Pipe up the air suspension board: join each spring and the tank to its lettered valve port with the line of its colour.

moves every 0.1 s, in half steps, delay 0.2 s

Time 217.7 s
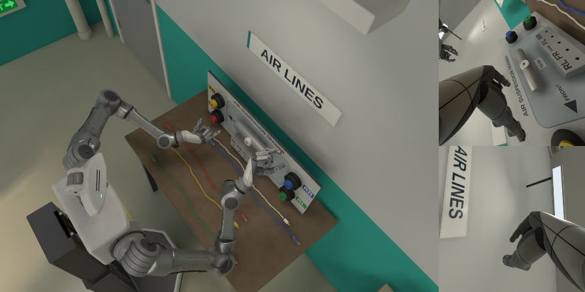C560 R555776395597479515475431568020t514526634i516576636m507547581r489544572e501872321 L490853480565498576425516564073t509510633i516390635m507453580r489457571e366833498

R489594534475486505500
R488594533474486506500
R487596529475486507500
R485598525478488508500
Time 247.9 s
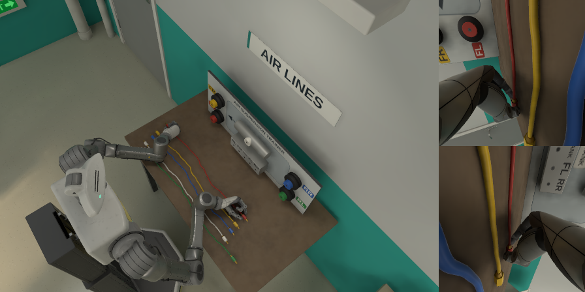C560 R533921390564553445565500576010t516533635i516569636m506547580r489544571e471894314 L429921522460553575412500453011t515468634i516429635m507453580r489457571e343883461

Ri501492499 Lt501495500i501506500
Ri501491499 Lt501494500i501507500
Rt500501500 Lt500498499i501508499
Ri501490499 Li501510499
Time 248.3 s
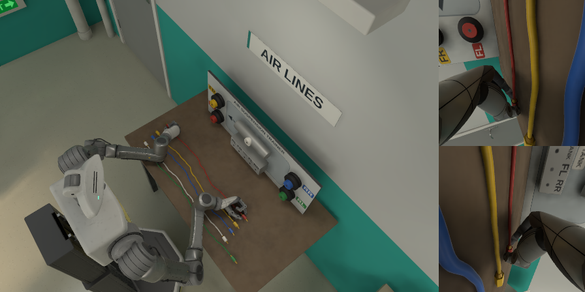C560 R533921391565553445565498576010t515531634i516567637m506547581r489544571e471894314 L430921522460552575412501453011t515469635i516431637m507453580r489457571e343883461

Ri502488499 L497522500i501511499
R500520497t500502500i501490498 L496518498i502511499
R499514496t502521494i505473490m500500498r500500498 L496512498496500501500t500499500i502513498
R499504496t505539483i509458477m501500496r500500497 L497504500t502481495i505526491m500500498r500500499
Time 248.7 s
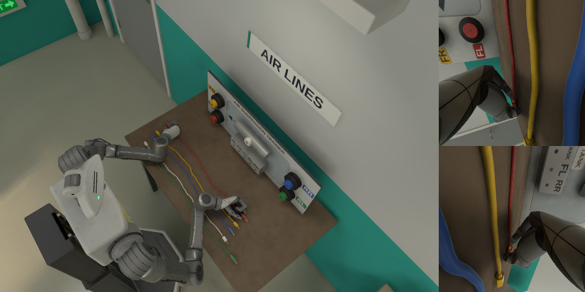C560 R533921391565553445565499576008t515531635i517563637m506547581r489544571e471894314 L430921522461552575412502453009t515468634i516434638m507453580r489457571e343883461

R497494497t507550473i512450465r500500497 L497492497t504463485i508541478m500500496r500500497
R493478498t507548474m500500497r500500497e507494502 L499476493t507453474i512551464e498490510
R490462500t506547474i511453466m500500497r500500497 L498464488t506455475i509548466m500500497r500500497
R493458504t505539481i510455473m500500497r500500497 L502458490t507453473i510545468m500500497r500500497
